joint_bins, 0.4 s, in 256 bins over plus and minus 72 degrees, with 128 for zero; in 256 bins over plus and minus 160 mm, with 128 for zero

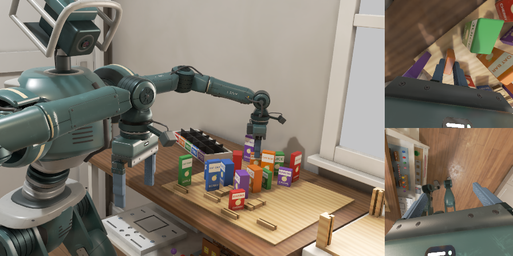R joints 112 54 -91 120 -71 98 -112, 364 -202 243, 0 0 -100, 0 -100 0, 110. L joints 99 78 -112 64 -82 78 3, 416 622 71, 0 1 -100, 30 -95 0, 22. Torso joints 396. Base. Camera 798 -959 647, -36 88 -29, 92 39 4

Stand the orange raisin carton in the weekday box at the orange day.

128 128 128 128 128 128 128 255 131 130 129 130 126 132 128 39 128 128 128 128
